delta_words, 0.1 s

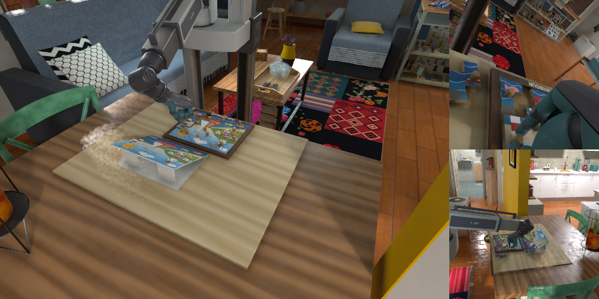R -160 547 863, 5 100 1, 86 -4 51, 0, tips 15 40 122, 18 63 123, 6 37 87, -9 31 78, -19 32 70. Base. Camera 596, 0 63 78, 100 0 0

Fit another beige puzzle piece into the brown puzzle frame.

R down 3t500506498i500497500m500500500r500500500l500500500 B500500500
